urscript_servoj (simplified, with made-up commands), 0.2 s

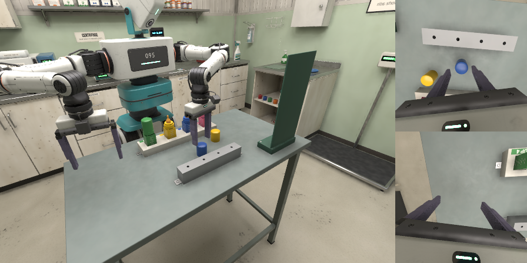R joints 89 76 -88 112 -90 91 55, 401 -375 109, 0 0 -100, 33 95 0, 128. L joints 92 7 -98 72 -86 83 -110, 506 -3 80, 0 0 -100, 10 -100 0, 66. Torso joints 381. Base. Camera 1004 -438 485, -67 56 -49, 65 76 -3
right: servoj([1.5535, 1.3186, -1.5441, 1.9508, -1.5725, 1.5808, 0.9633])
right: rq_move(0)
left: servoj([1.6041, 0.1167, -1.7124, 1.2516, -1.4961, 1.4530, -1.9153])
left: rq_move(123)
set_torso([0.381])
set_base([0.000, 0.000, 0.0000])

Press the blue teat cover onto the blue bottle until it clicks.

left: servoj([1.5876, 0.1094, -1.7204, 1.2381, -1.5064, 1.4391, -1.9201])
set_base([0.000, 0.000, -0.0001])
